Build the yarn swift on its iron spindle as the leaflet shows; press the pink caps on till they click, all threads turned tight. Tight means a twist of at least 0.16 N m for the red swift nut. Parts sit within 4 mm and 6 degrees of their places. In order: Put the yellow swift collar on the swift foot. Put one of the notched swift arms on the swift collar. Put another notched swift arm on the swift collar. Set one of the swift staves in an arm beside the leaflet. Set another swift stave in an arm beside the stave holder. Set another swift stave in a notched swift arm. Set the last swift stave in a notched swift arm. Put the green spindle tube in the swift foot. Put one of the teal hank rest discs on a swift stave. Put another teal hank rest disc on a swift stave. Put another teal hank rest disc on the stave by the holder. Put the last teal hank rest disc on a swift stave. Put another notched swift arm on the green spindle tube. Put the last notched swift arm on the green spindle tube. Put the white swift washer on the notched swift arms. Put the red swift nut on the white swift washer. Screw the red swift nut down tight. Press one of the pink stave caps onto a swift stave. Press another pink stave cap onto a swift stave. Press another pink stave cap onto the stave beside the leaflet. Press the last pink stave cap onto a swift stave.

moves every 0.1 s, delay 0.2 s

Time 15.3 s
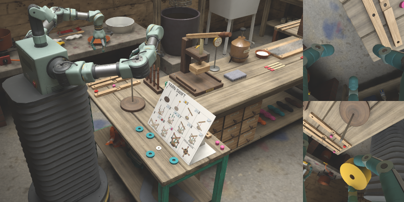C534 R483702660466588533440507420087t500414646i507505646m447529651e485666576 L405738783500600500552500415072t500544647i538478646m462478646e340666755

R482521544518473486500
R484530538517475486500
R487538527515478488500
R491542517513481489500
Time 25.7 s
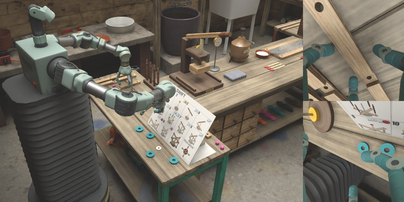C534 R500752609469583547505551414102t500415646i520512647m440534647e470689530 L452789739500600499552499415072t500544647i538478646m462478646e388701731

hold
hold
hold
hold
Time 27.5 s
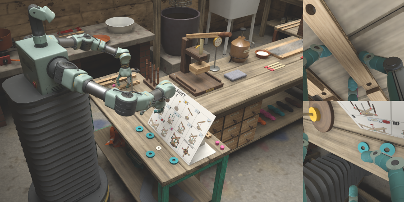C534 R500751609469583547505551414102t500415646i520512647m440534647e470689530 L452791739500600499552500415056t500517648i538474646m462475646e388702730

Lt500487492
Lt500490493
hold
L498496500
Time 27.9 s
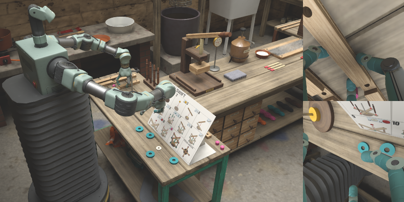C534 R500751609469583547505551414102t500415646i520512647m440534647e470689530 L452791739500600499552500415056t500513646i538471646m462472646e388702730

L498489499
L498480500
L498470500500498500500
L498463499500495500500
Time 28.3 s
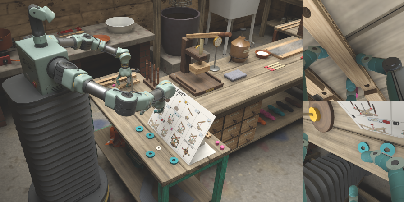C534 R500751609469583547505551414102t500415646i520512647m440534647e470689530 L452790739500600499552500415056t500513645i538471646m462472646e388700731

L498452498500489501500
L497443498499484501500
L497434497499478501500
L497431496499473501500
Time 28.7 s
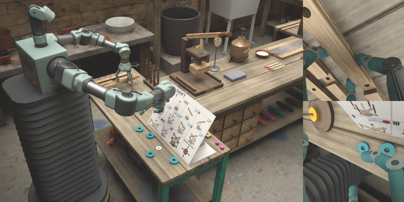C534 R500751609469583547505551414102t500415646i520512647m440534647e470689530 L452776739500600500559500419056t500513645i538471646m462472646e386690735

L498432493500471502500
L498436492500470502500
L498440489500470502500
L498443487500470502500
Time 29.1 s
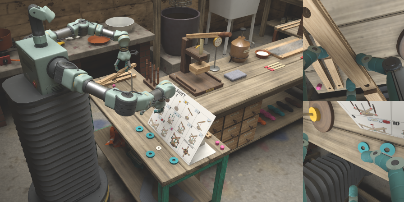C534 R500751609469583547505551414102t500415646i520512647m440534647e470689530 L452753737499600499582500442056t500513645i538471646m462472646e384675738

L499446483500470502500
L500449479500470502500
L501453474500470502500
L502457468500470502500
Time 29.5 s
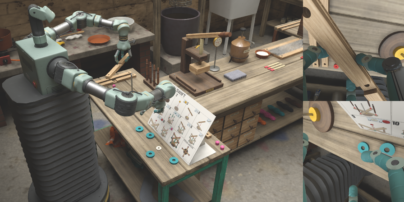C534 R500751609469583547505551414102t500415646i520512647m440534647e470689530 L452734733497600499597502475056t500513645i538471646m462472646e383663736

L505465460500471502500
L507474453500471502500
L510487447500471502500
L512499445500472501500
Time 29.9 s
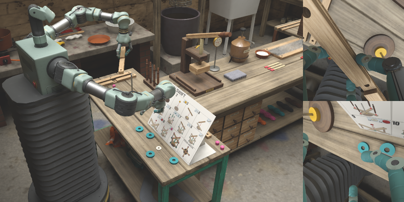C534 R500751609469583547505551414102t500415646i520512647m440534647e470689530 L454720721496600498599505511056t500513645i538471646m462472646e387656731

L512510449501476501500
L510517458501481501500
L506520472500487501500
L503519484499492500500
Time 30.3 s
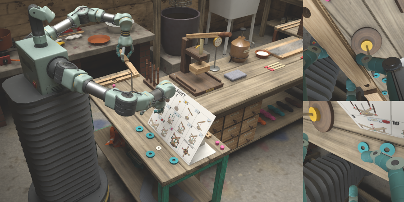C534 R500752609469583547504551414102t500415646i520512647m440534647e470689530 L458720702494600498590506542056t500513645i538471646m462472646e394657724

L500512494
L499505498
hold
hold
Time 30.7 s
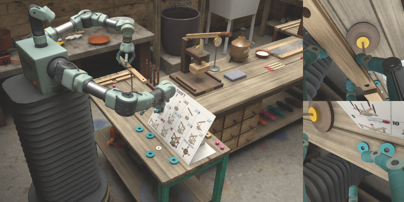C534 R500751609469583547505551414102t500415646i520512647m440534647e470689530 L460726697494600497586507551056t500513645i538471646m462472646e397661722

L498498499
hold
L498500500499500501500
L499503501498499501500
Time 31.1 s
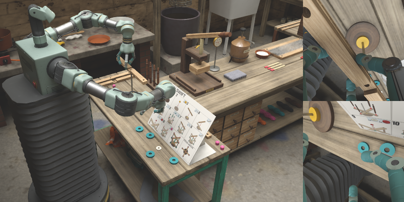C534 R500751609469583547505551414102t500415646i520512647m440534647e470689530 L460727696494600497586507551056t500513645i538471646m462472646e397661722

L499505501497499502500
L499505501497499502500
L499505500
L498505500
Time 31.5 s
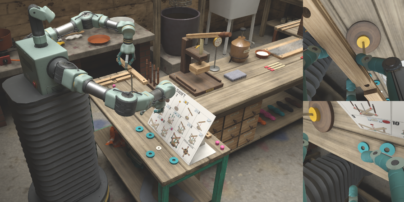C534 R500751609469583547505551414102t500415646i520512647m440534647e470689530 L460728696492599494585510551056t500513645i538471646m462472646e398663722

L498505500
L498505500
L498505500
L498505500
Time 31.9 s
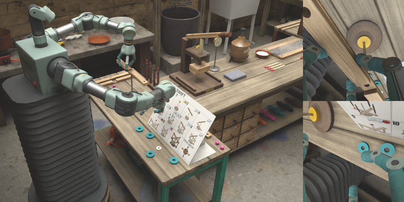C534 R500751609469583547505551414102t500415646i520512647m440534647e470689530 L460731696491599493585511551056t500513645i538471646m462472646e398664722

L498505500
L498505500
L498505500
L498505500
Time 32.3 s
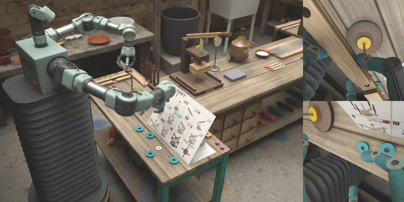C534 R500751609469583547505551414102t500415646i520512647m440534647e470689530 L460733696491599493585511551056t500513645i538471646m462472646e398666722

hold
hold
hold
hold
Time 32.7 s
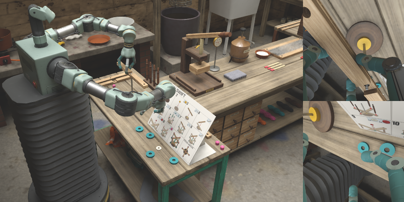C534 R500751609469583547505551414102t500415646i520512647m440534647e470689530 L460735696491599493585511551056t500513645i538471646m462472646e398667722

L498500500
L498501501
L498503501
L498505501499500500500
L498512500
L498520500
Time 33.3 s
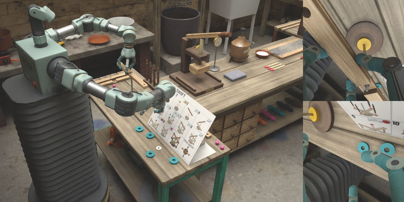C534 R500751609469583547505551414102t500415646i520512647m440534647e470689530 L460736696491599493585511551056t500513645i538471646m462472646e398668722

L498530500
L498538500
L498546500
L498552500
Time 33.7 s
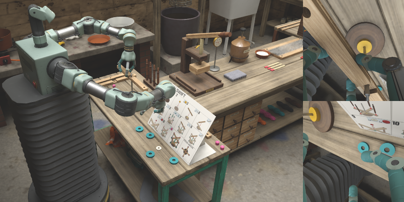C534 R500751609469583547505551414102t500415646i520512647m440534647e470689530 L460744697491599493585512551056t500513645i538471646m462472646e399674722

L498555499
L498554499
L498548499
L498540500
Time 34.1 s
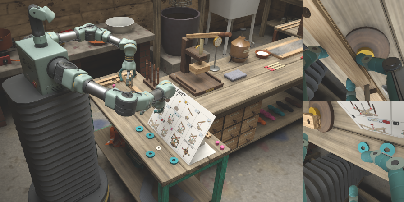C534 R500751609469583547505551414102t500415646i520512647m440534647e470689530 L460763696491599493585512551056t500513645i538471646m462472646e400687720

L498530501
L498521500
L498511500
L498504500
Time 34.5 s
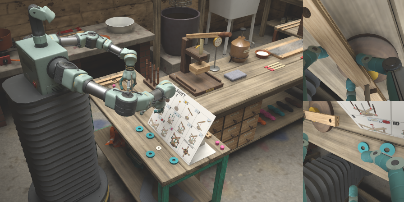C534 R500751609469583547505551414102t500415646i520512647m440534647e470689530 L460777697491599493585512551056t500513645i538471646m462472646e401696718

hold
hold
Lt500504503i510494500m490494500
Lt500506504i519489498m481489498
Lt500508505i519489498m481489498
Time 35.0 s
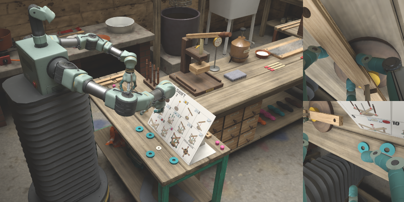C534 R500751609469583547505551414102t500415646i520512647m440534647e470689530 L460779697491599493585511551057t500513645i538471646m461471646e401697718

Lt500503502i515493498m486493498
Lt500498499i504501501m496501501
Lt500496498i499505502m501505502
Lt500497498i497506502m503506502
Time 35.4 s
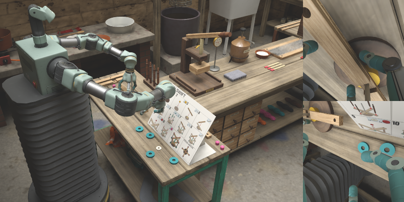C534 R500751609469583547505551414102t500415646i520512647m440534647e470689530 L460779697491599493585511551092t500520649i559460645m441461645e401696718

hold
Lt500499499i499503500m501502500
hold
hold
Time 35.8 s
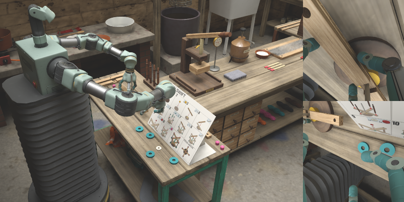C534 R500751609469583547505551414102t500415646i520512647m440534647e470689530 L460779697491599493585511551081t500515647i557467647m444467647e401697718

L498488500
L498476500
L499466500
L498466499
L498475499
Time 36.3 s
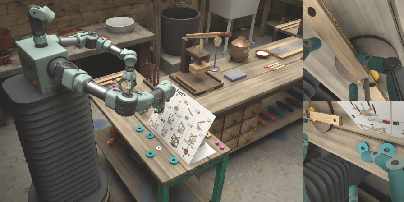C534 R500751609469583547505551414102t500415646i520512647m440534647e470689530 L460773697491599493585511551081t500515647i556468647m444467647e400692719

L498487500
hold
hold
hold
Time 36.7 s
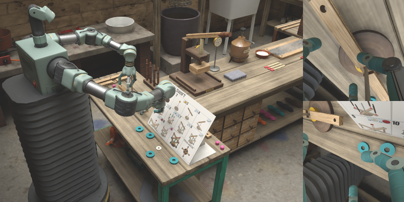C534 R500751609469583547505551414102t500415646i520512647m440534647e470689530 L460767696491599493585511551081t500515647i556468647m444467647e400688720

L491494506501498500500t500514501i482510500m518511500
L484490513501494500500t500527500
L474486523502488500500t500525500
L467485530502483500500t500515499e470495533
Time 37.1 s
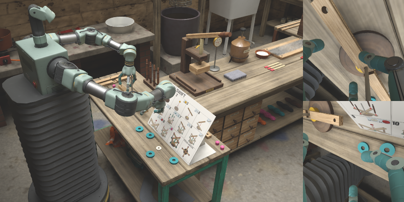C534 R500752609469583547505551414102t500415646i520512647m440534647e470689530 L458766698491599493584511553071t500529647i544475647m456475647e398687723

L459485537503477500500e463495538
Re502499503 L454486541503471501500i499501500e456494539
L452489542504467501500
L454491542504465500500
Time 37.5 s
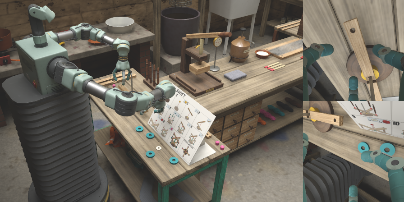C534 R500752609469583547505551414102t500415646i520512647m440534647e470689530 L446761710493600494567509573073t500544647i539478647m461478647e385684737

L456495540504465500500
L457499539503464500500
L458503538503464500500
L458506538503464499500
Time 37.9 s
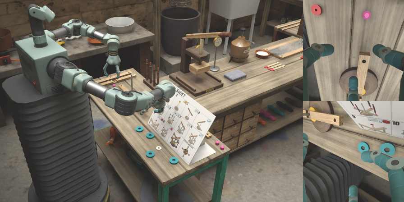C534 R500751609469583547505551414102t500415646i520512647m440534647e470688530 L431759725495600496530505595073t500544647i539478647m461478647e368683748

L458510539503465499500
L458514539503465499500
L458522539502466499500
L460527538502467499500
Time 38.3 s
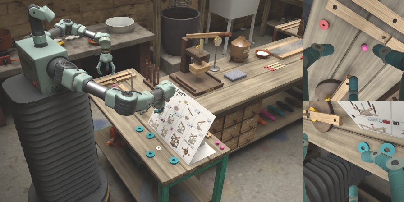C534 R500751609469583547505551414102t500415646i520512647m440534647e470688531 L416763739497600498487501599073t500544647i539478647m461478647e350687754

L466532532502472499500
L473533525502478499500
L483530515501486499500
L491524508501492499500
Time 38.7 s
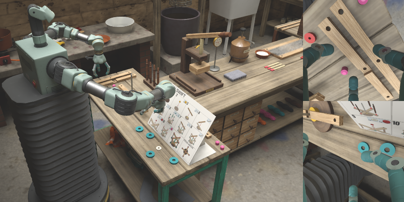C534 R500751609469583547505551414102t500415646i520512647m440534647e470688531 L404773751499600500453500588073t500544647i539478647m461478647e337693756

L497514502
L498506501
L499501500
L499499500500500500500
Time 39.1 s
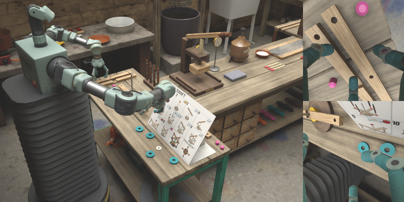C534 R500751609469583547505551414102t500415646i520512647m440534647e470688531 L402780753500600500447500585073t500544647i539478647m461478647e336697755

hold
L499500499
L498504499
L498509499
L498514499500499499500
L498517499
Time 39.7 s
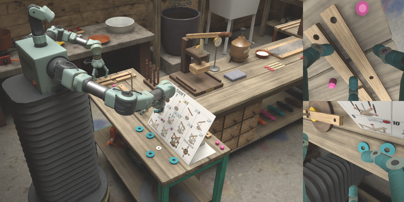C534 R500751609469583547505551414102t500415646i520512647m440534647e470688531 L402781753500600500447499585073t500544647i539478647m461478647e336698755

L499518500
L499517500
L499514499
L499511499
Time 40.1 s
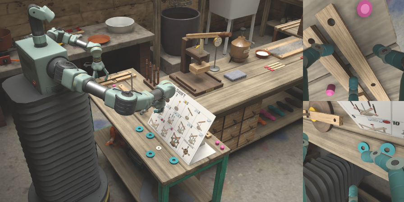C534 R500751609469583547505551414102t500415646i520512647m440534647e470688531 L402787753500600500446500584073t500544647i539478647m461478647e336702754

hold
hold
hold
hold
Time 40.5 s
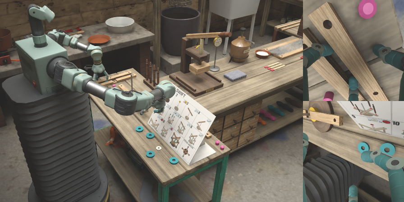C534 R500751609469583547505551414102t500415646i520512647m440534647e470688531 L402791752500600500446500584073t500544647i539478647m461478647e337704754

hold
hold
L499499500
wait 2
Lt500483501
Lt500485502
Lt500485501
Lt500484499
hold
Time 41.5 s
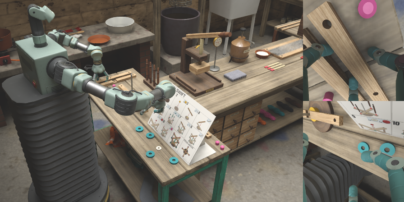C534 R500751609469583547505551414102t500415646i520512647m440534647e470688531 L402791752500600500446500584063t500530648i538478647m461478647e337704754

Lt500490498
Lt500488497
Lt500485495
Lt500483494
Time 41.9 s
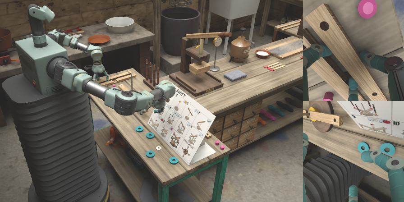C534 R500751609469583547505551414102t500415646i520512647m440534647e470688531 L402791753500600500446500584057t500519648i538476647m462477647e337704754

Lt500484493
Lt500486492
Lt500489492
hold
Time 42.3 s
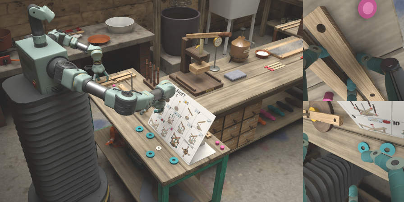C534 R500751609469583547505551414102t500415646i520512647m440534647e470688531 L402791753500600500446500584057t500513647i539472647m461472647e337704754

L499498500
L499491500
L499482500
L500475499
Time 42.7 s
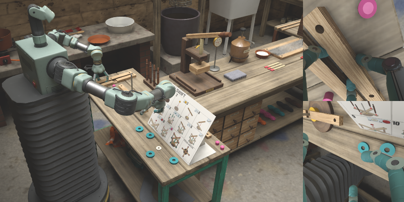C534 R500751609469583547505551414102t500415646i520512647m440534647e470688531 L402791752500600500446500584057t500513645i539471647m461472647e337703754

L501471497
L503465492
L506457487499500500500e506477504
L511448479499501500500e509472504
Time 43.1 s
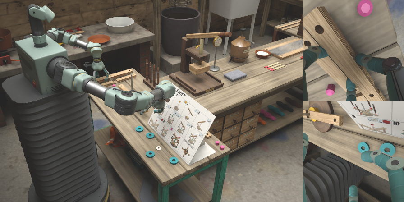C534 R500751609469583547505551414102t500415646i520512647m440534647e470688531 L403783752500600500446500584057t500513645i539471647m461471647e336699755

L514442473e514470503
L518441466e519472501
L521442461499500499500e524472499
L523445456e531476496
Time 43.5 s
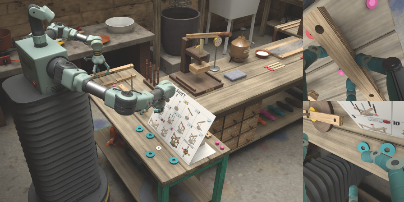C534 R500751609469583547505550414102t500415646i520512647m440534647e470688531 L407765745500600500447500585057t500513645i539471647m461471647e340688756

L524448454499501499500e535475494
L526451451e539478491
L527454449499501499500e544478487
L528458446
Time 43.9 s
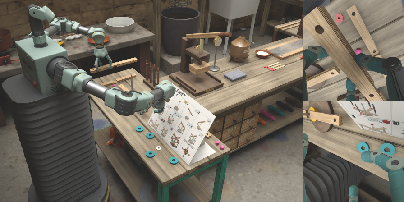C534 R500751609469583547505551414102t500415646i520512647m440534647e470688531 L415746729501600499447502585057t500513645i539471647m461471647e351679754

L529462444
L531466443499501499500
L531470442
L532473440
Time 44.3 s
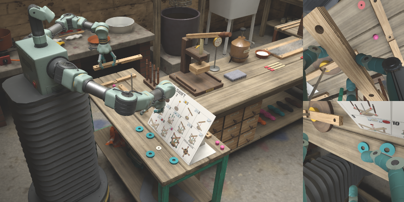C534 R500751609469583547505551414102t500415646i520512647m440534647e470688531 L426732710501600498448502585057t500513645i539471647m461471647e368672748

L532478439499500499500
L530484441
L528490446499500499500
L524496455
